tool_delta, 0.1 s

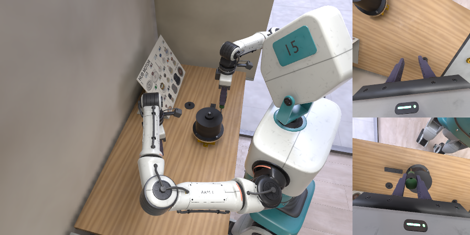R 185 813 816, 0 100 0, -23 0 -97, 32. L -101 826 565, 0 100 0, 26 0 -96, 50. Base. Camera 1052, -3 75 66, 100 4 0

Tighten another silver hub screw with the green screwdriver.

R500500504500500500468 L500500500
